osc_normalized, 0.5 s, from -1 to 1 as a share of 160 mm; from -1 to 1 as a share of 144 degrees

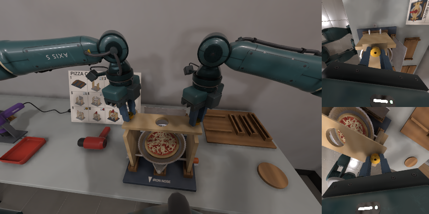R 416 -70 1020, 0 0 -100, 65 -76 0, 25. L 415 150 1022, 1 -1 -100, 96 -29 1, 27. Base. Camera 115 10 1297, 78 9 -61, 11 -99 0

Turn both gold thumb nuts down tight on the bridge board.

[0.000, 0.000, 0.000, 0.000, 0.000, -0.083, 0.72, 0.003, -0.001, -0.020, 0.000, -0.003, -0.083, 0.67, 0.000, 0.000, 0.000]
